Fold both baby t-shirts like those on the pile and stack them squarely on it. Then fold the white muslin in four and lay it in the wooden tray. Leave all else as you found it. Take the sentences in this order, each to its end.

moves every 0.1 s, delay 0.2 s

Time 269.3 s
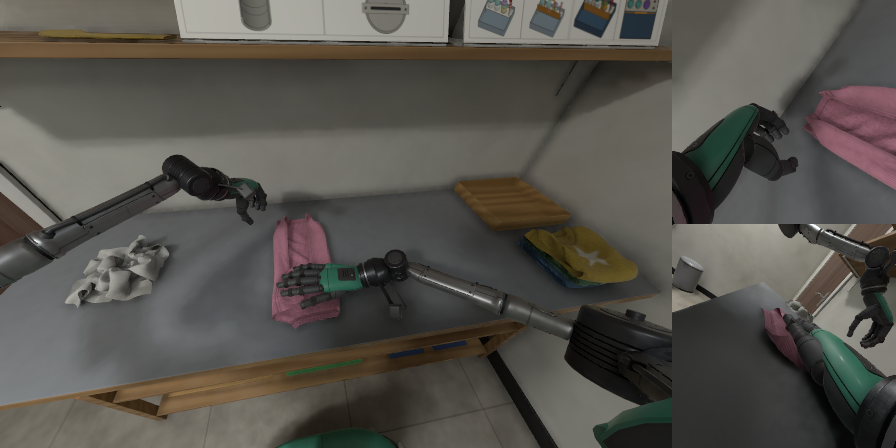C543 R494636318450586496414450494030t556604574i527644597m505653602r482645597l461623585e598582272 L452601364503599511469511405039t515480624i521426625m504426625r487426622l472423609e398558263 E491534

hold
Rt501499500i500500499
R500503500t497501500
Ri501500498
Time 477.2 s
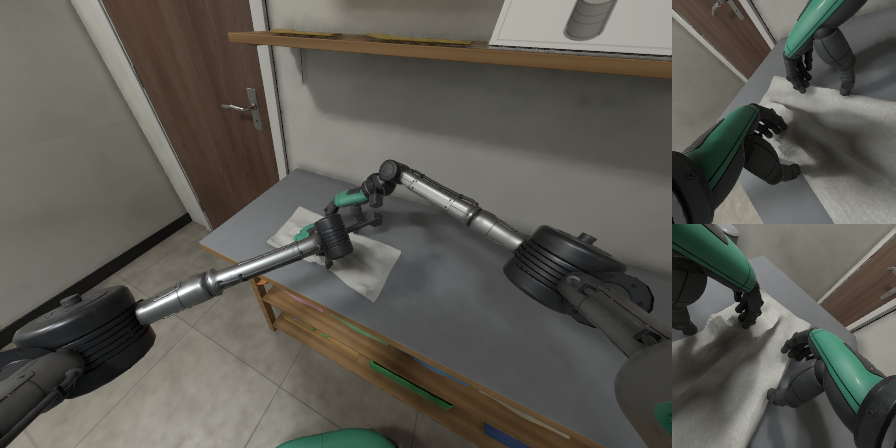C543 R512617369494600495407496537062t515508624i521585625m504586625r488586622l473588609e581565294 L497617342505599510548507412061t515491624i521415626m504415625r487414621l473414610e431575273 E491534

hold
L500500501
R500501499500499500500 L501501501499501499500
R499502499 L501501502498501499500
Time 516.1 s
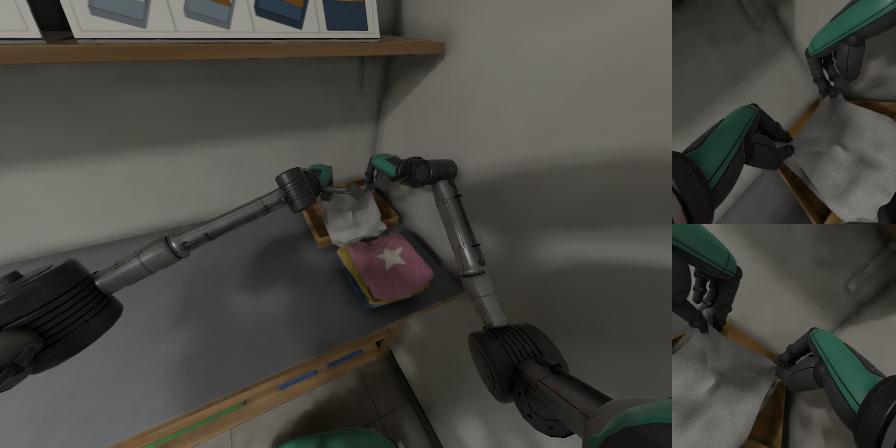C543 R530591384481590539461456581000t516544622i523553626m505554626r488547622l472549609e570595274 L500591372513590542490543410000t517461623i522448626m502452625r487453621l472451609e424566276 E491534

R496507511501499500500 L495508510
R497506509 L496506508
R498505506 L498505506501499500500
R499503504 L499503504
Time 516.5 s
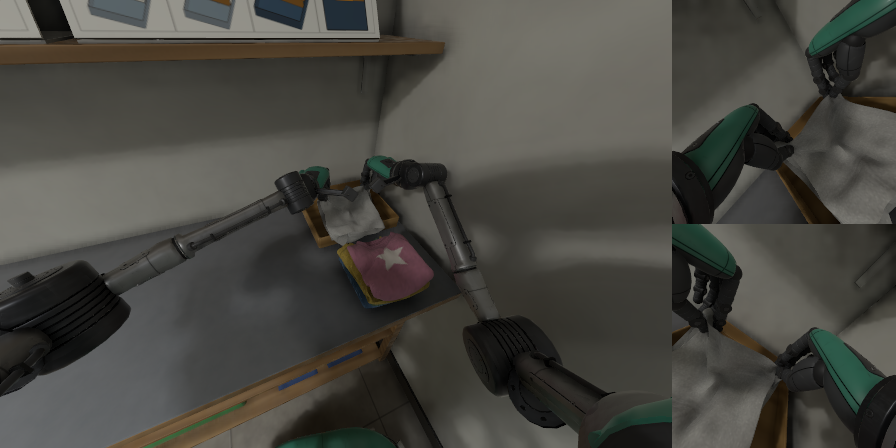C543 R528595389481590540460456580000t516544622i523553626m505554626r488547622l472549609e569593276 L498595377513589543489544411000t517461623i522448626m502452625r487453621l472451609e425567276 E491534

L499501502
R500501500501500500500
hold
hold
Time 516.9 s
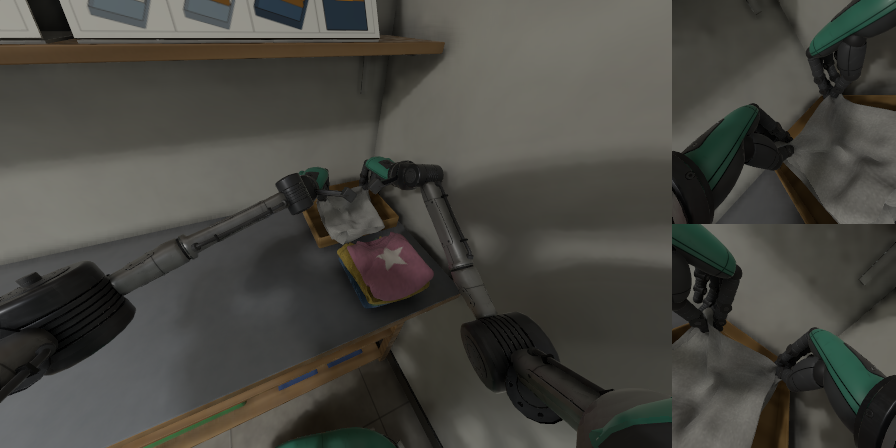C543 R528596390480589541460455580000t516544622i523553626m505554626r488547622l472549609e568593276 L498596378513589544490545411000t517461623i522448626m502452625r487453621l472451609e426567276 E491534

R500499500
R500499500
hold
R500498500
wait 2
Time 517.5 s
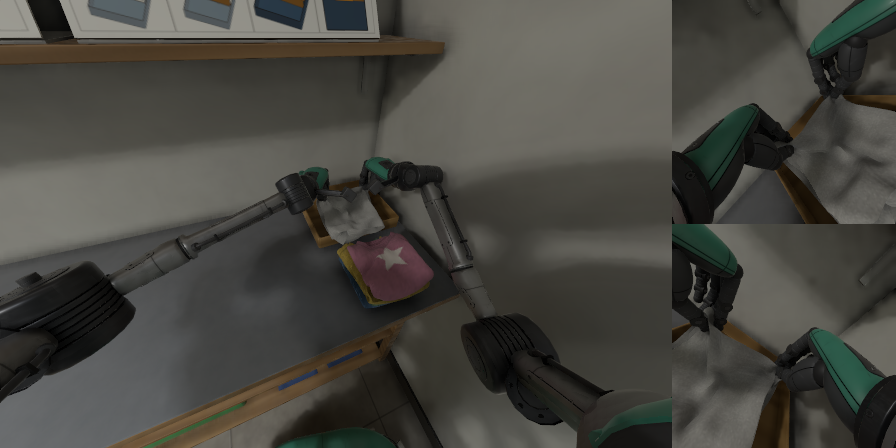C543 R528596390480589541460455580000t516544623i523553626m505554626r488547622l472549609e568593276 L498596378513589544490545411000t517461623i522448626m502452625r487453621l472451609e426567276 E491534

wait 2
R499502502 L499502502
R498504505 L498504504
R497505508500501501500 L497506507501500499500
R497507510 L496507509
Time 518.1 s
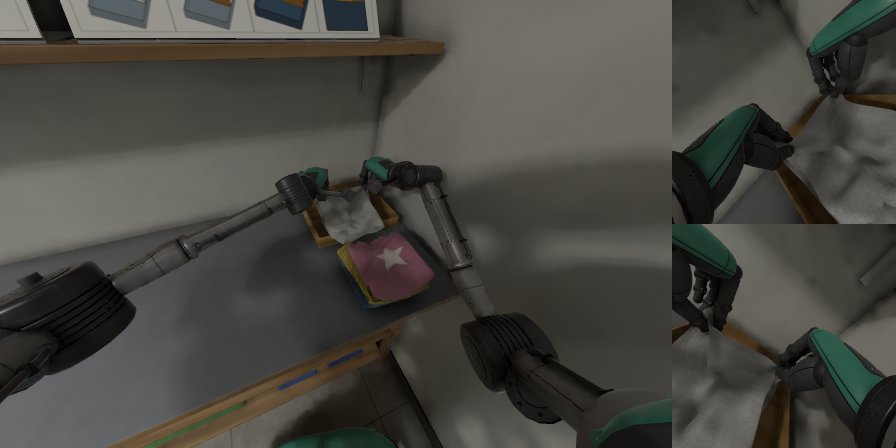C543 R527596391480589541460455580000t516544623i523553626m505554626r488547622l472549609e568593277 L497597379513589544490545411000t517461623i522448626m502452625r487453621l472451609e427567277 E491534

R495510512501500500500 L495509512
R495511513 L494510513501500500500
R495511513501500501500e500492508 L494511513e506498502
R495510513e501491509 L495510513
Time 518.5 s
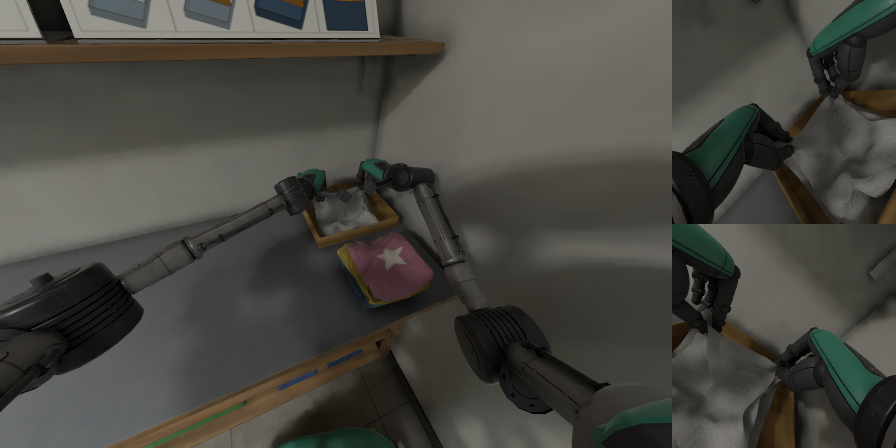C543 R525601396480589541461454580000t516544623i523553626m505554626r488547622l472549609e565591279 L495601384513588545491546412000t517461623i522448626m502452625r487453621l472451609e429568277 E491534

R496510513 L495508512501500500500
R496509512 L495510511
R496508510 L495509510
R496508509e498492507 L496508509
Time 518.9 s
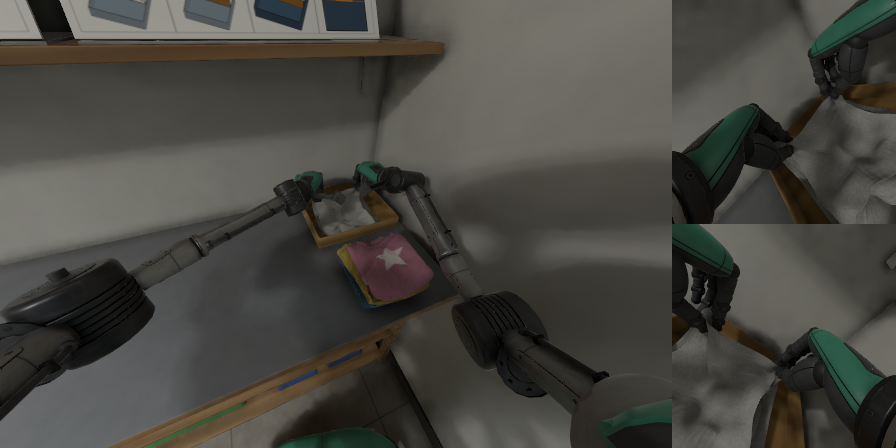C543 R523606402479588542461453580000t516544623i523553626m505554626r488547622l472549609e564587283 L493606390514588545491547412000t517461623i522448626m502452625r487453621l472451609e433567278 E491534

R496508509e500491507 L496507509
R497507509e499491508 L497507509
R497507508e497492507 L496507509
R497507508 L496506508
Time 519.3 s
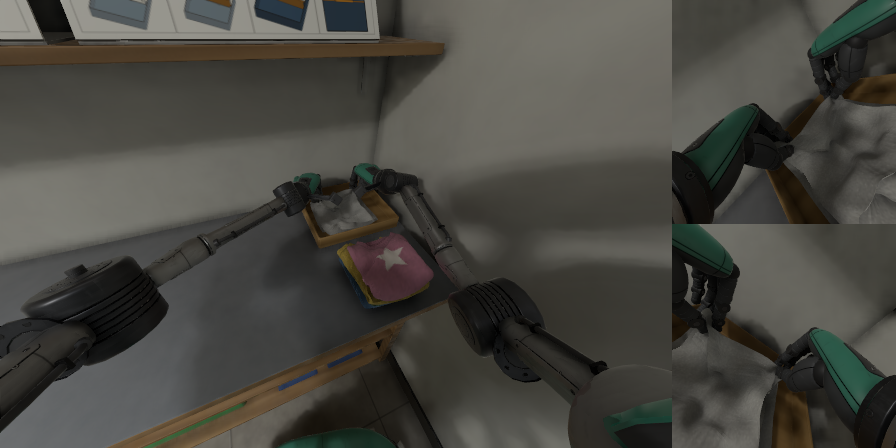C543 R521609406479588542461453580000t516544623i523553626m505554626r488547622l472549609e563584287 L492609394514588545491547412000t517461623i522448626m502452625r487453621l472451609e437567279 E491534

R497506508 L496506507
R498506507 L498505506
R499504506 L498504505
R499503504 L498503504
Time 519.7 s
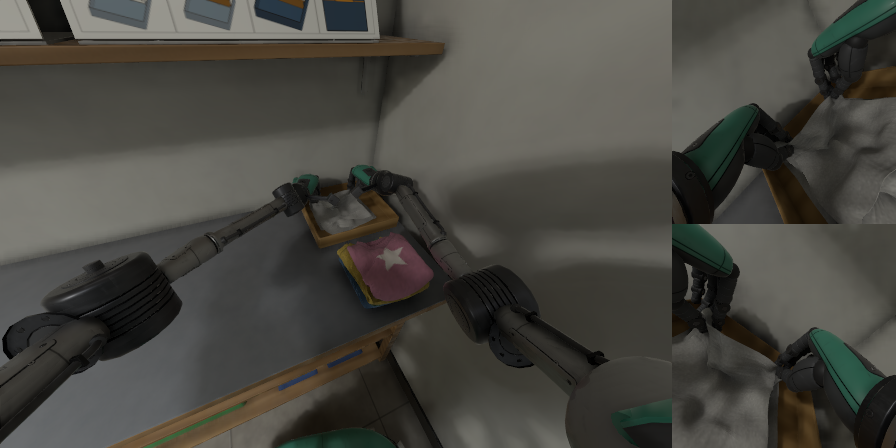C543 R520612409479588542461453580000t516544623i523553626m505554626r488547622l472549609e561580289 L491612397514588545491547412000t517461623i522448626m502452625r487453621l472451609e441566280 E491534

R499502503 L498503503
L499502502
R500500501
R500500500
